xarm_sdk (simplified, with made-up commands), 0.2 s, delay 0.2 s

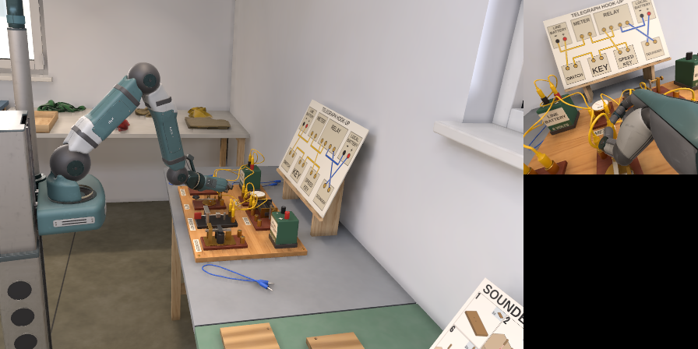R 602 159 92, 49 68 -54, 81 -58 0, 1, tips 18 35 106, 19 56 108, 6 45 63. Base. Camera 38 -1443 755, 39 86 -33, 92 -39 7
arm.set_servo_cartesian([601.9, 158.6, 92.4, 180.0, -57.0, 54.5])
arm.set_gripper_position(8)
arm.move_thumb(18.4, 34.7, 105.9)
arm.move_index(18.5, 56.4, 107.6)
arm.move_middle(6.3, 44.8, 62.8)
base.move(0.0, 0.0, 0.0)

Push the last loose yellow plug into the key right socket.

arm.set_servo_cartesian([601.2, 143.9, 96.2, 179.9, -57.0, 53.1])
arm.set_gripper_position(0)
arm.move_thumb(19.5, 42.3, 102.7)
arm.move_index(20.6, 49.0, 103.7)
arm.move_middle(6.3, 44.8, 62.9)
